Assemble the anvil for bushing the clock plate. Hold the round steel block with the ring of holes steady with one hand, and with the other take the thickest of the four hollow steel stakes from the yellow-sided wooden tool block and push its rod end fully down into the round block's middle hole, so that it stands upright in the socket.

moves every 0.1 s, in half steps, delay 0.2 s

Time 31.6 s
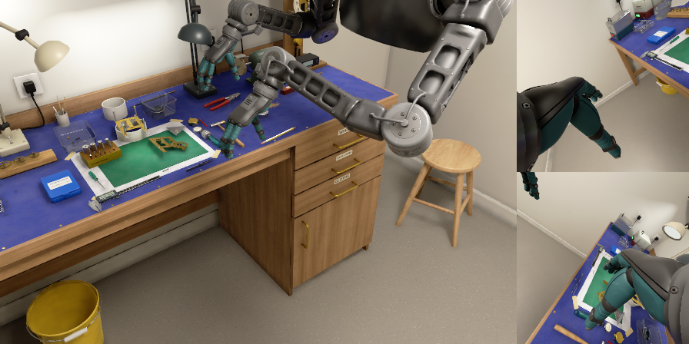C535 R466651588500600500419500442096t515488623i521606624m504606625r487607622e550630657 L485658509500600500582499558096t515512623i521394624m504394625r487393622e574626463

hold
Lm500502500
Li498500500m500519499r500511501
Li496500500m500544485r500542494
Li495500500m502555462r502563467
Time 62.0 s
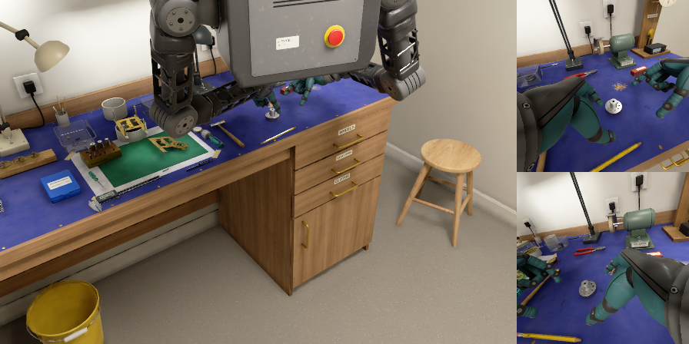C535 R527694647439571463448500586063t515494624i515599625m506543574r490540566e600641562 L506692624540589524555498417038t515490624i515416625m506457574r490460566e438645523

hold
hold
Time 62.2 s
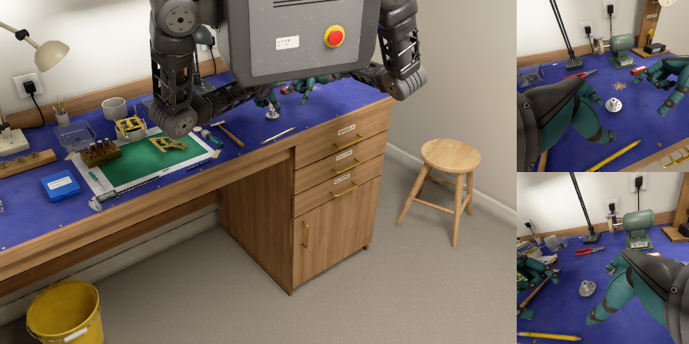C535 R527693647439570463448500586063t515494624i515599625m506543574r490540566e600641562 L506692623540589524555498417038t515490624i515416625m506457574r490460566e438645523

hold
hold
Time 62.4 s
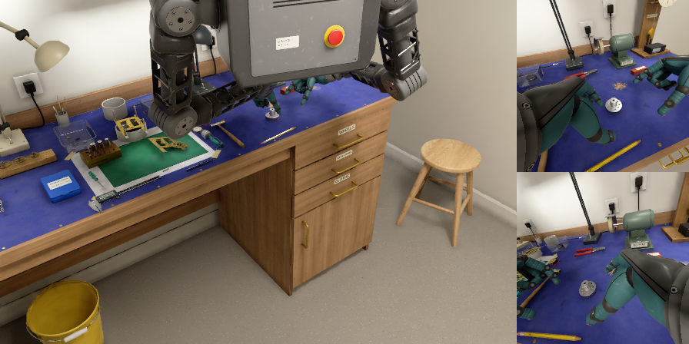C535 R527694647439570463448500586063t515494624i515599625m506543574r490540566e600641562 L506692624540589524555498416038t515490624i515416625m506457574r490460566e438645523

hold
hold
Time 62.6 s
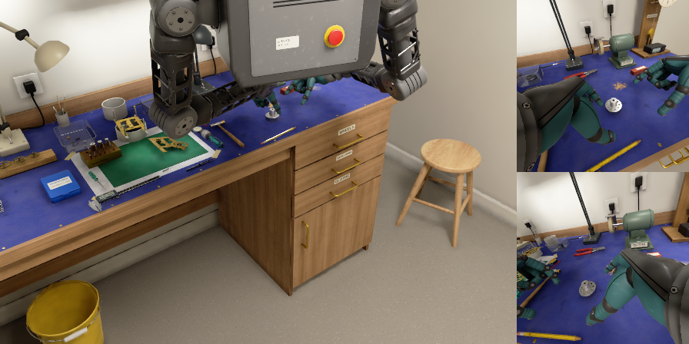C535 R527694647439570463448500586063t515494624i515599625m506543574r490540566e600641562 L506692624540589524555498416038t515490624i515416625m506457574r490460566e438645523

hold
hold
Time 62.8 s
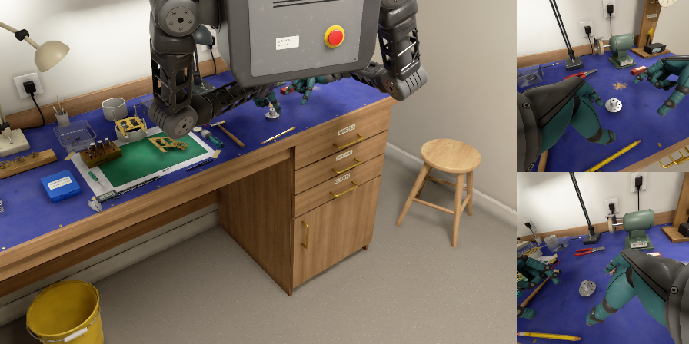C535 R527694647439570463448500586063t515494624i515599625m506543574r490540566e600641562 L506692624540589524555498416038t515490624i515416625m506457574r490460566e438645523

done
